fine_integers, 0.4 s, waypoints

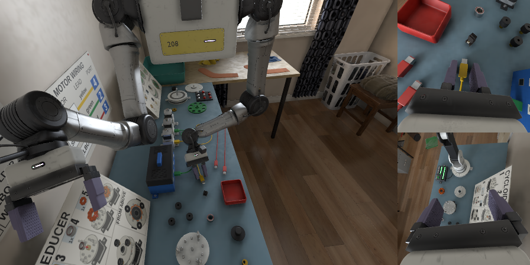R 592 -253 1187, 70 28 -66, 30 -95 -9, 94. L 262 -12 802, 79 18 -59, 22 -98 0, 28. Base. Camera 758 -35 1480, -75 4 -66, 10 99 -5
59153,-25276,118670,-26670,-3551,-11835,9400,26209,-1226,80248,-26968,-3020,-13742,2790,0,0,0

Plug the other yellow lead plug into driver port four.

59114,-25273,118643,-26661,-3547,-11835,9400,26161,-1193,80281,-27017,-2985,-13705,0,-50,2,0
